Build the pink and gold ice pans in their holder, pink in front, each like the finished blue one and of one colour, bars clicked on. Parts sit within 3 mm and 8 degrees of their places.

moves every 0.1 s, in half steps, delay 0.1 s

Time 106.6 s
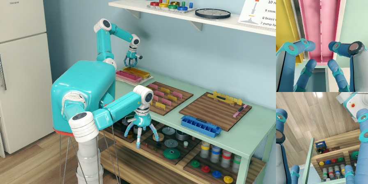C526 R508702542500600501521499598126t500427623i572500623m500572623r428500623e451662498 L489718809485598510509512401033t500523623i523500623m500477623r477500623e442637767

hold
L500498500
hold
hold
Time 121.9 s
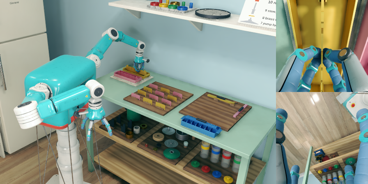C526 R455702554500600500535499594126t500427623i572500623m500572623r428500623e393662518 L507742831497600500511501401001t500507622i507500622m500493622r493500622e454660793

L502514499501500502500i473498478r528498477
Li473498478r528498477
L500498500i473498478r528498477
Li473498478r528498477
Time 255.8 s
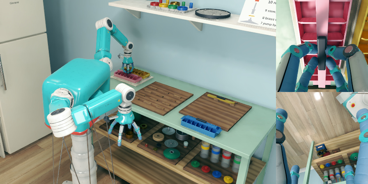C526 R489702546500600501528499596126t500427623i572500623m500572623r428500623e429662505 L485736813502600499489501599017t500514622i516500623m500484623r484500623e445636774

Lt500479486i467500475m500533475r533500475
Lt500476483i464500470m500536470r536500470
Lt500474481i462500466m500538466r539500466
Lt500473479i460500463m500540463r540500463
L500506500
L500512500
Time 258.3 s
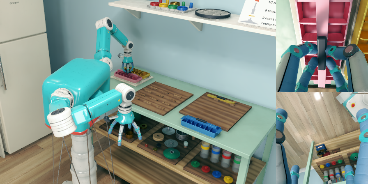C526 R489702546500600501528499596126t500427623i572500623m500572623r428500623e429662505 L485735813502600499488501599017t500515622i516500623m500484623r484500623e445635774

L501506502t500499498i493500494m500507494r507500494
L501504502t500511502i509500500m500491500r492500500
Lt500512501i512500500m500489500r489500500
Lt500512502i513500501m500487501r488500501
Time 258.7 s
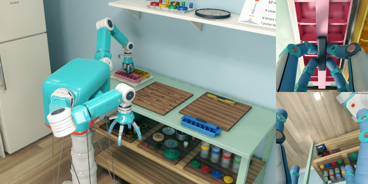C526 R489702546500600501528499596126t500427623i572500623m500572623r428500623e429662505 L485736813502600499488501599025t500520622i519500622m500481622r481500622e446636774

L497494499t500506501i507500501m500493501r493500501
L498484501t500501500i502500500m500498500r498500500
L500472500i499500500
L500464500m500501500r501500500
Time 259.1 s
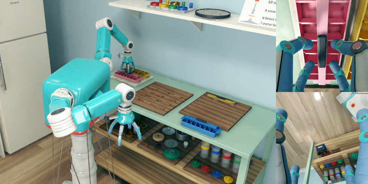C526 R489702546500600501528499596126t500427623i572500623m500572623r428500623e429662505 L485733813502600499489501599042t500528623i528500623m500473623r473500623e445635773

L500460500t500499500
L500448500
L498438501
L498448501e514470473
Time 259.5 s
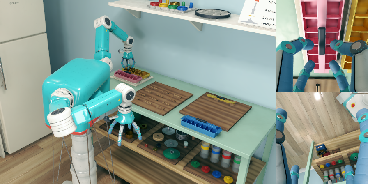C526 R489702546500600500528499596126t500427623i572500623m500572623r428500623e429662505 L485722813502600499489501599040t500527623i527500623m500473623r473500623e442631769

L499474503e532476479
Le520490490
hold
hold
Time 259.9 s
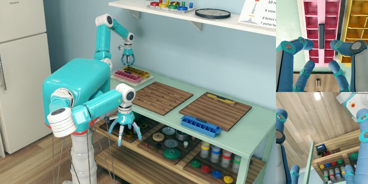C526 R489702546500600500528499596126t500427623i572500623m500572623r428500623e429662505 L485719813502600499489501599040t500527623i527500623m500473623r473500623e446627766

hold
hold
L500498500
hold
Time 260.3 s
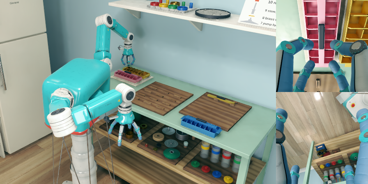C526 R489702546500600501528499596126t500427623i572500623m500572623r428500623e429662505 L485719813502600499489501599040t500527623i527500623m500473623r473500623e446628766

L500498500
hold
hold
hold
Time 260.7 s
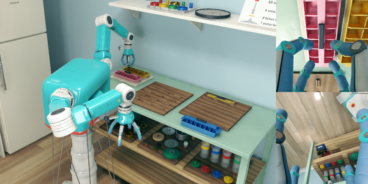C526 R489702546500600501528499596126t500427623i572500623m500572623r428500623e429662505 L486719813502600499489501599040t500527623i527500623m500473623r473500623e446628766

L499498498 B504500497
B515500489
B527499477
L510498497 B538499465
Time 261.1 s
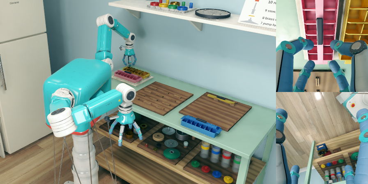C526 R490702544501600500530499596126t500427623i572500623m500572623r428500623e431662504 L491719811502600499490501599040t500527623i527500623m500473623r473500623e449627765

R504502495 L508498498 B548499458
B556498450
R500498500 B561497446
L502496496 B562496446
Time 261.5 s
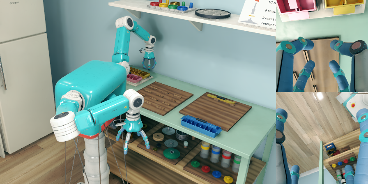C526 R499702528501600500541499591126t500427623i572500623m500572623r428500623e434662497 L532719794502600499502501600040t500527623i527500623m500473623r473500623e481628754

L501498497 B560496448
B556495457
B548494469
L498496501 B538493480
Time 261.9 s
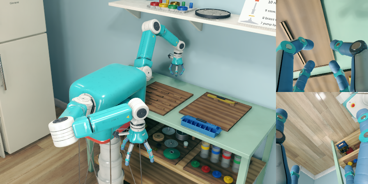C526 R503702509500600500555499583126t500427623i572500623m500572623r428500623e434662489 L580719765501600499518501598040t500527623i527500623m500473623r473500623e523628735

L496498505 B526492495
R498496504 L492498507 B513491511
hold
hold
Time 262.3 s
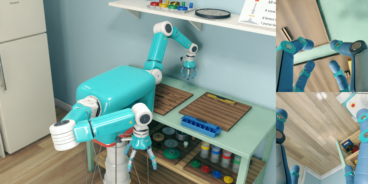C526 R507703502500600501558499581126t500427623i572500623m500572623r428500623e435662485 L593719755501600499522501597040t500527623i527500623m500473623r473500623e540628724

hold
hold
L518502491500498500500 B500500500
L536506483500494500500
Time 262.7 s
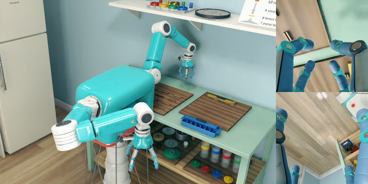C526 R507703503500600500558499582126t500427623i572500623m500572623r428500623e438662484 L592719756501600499521501598040t500527623i527500623m500473623r473500623e538628725

L560512471500492500500
L575514462500490500500
R498498501 L584516457500488500500
L586516456501486502500
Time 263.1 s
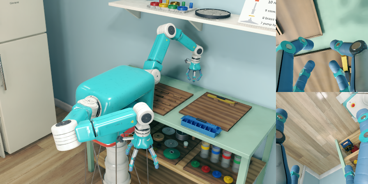C526 R507702503501600500558499582126t500427623i572500623m500572623r428500623e438662484 L608723748501600499513501599040t500527623i527500623m500473623r473500623e550632725

L586516456501486502500
L587516458500488500500
L587516458502488499500
L586518456502488499500
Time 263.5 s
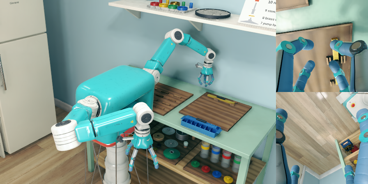C526 R507702503501600500558499582126t500427623i572500623m500572623r428500623e438662484 L627727739500600500504500600040t500527623i527500623m500473623r473500623e563643727

L587518455500490500500
L587516458499488498500
L578524463499488498500e550640510
L568534466501490497500
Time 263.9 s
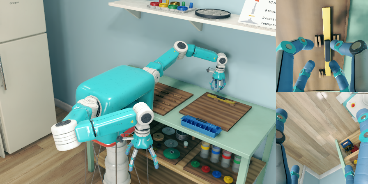C526 R507702503501600500558499582126t500427623i572500623m500572623r428500623e438662484 L645731730500600499494501600040t500527623i527500623m500473623r473500623e574671732

L546536472502494499500
L521536488
L505522497
hold
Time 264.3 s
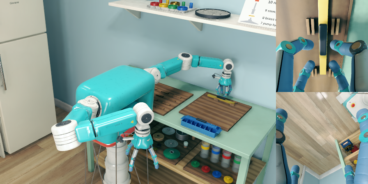C526 R507703503501600500558499582126t500427623i572500623m500572623r428500623e438662484 L652739726499600500491500600040t500527623i527500623m500473623r473500623e580681728

hold
hold
hold
hold
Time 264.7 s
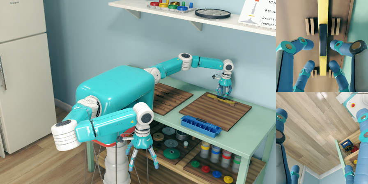C526 R507703503501600500558499582126t500427623i572500623m500572623r428500623e438662484 L652739726500600500491500600040t500527623i527500623m500473623r473500623e580681728

L499496503
hold
hold
hold
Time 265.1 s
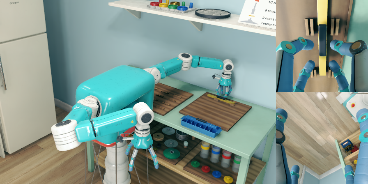C526 R507703503501600500558499582126t500427623i572500623m500572623r428500623e438662484 L652739727500600500491500600040t500527623i527500623m500473623r473500623e580681728

L491510508
L485522514500498500500
L488526512
L496524505
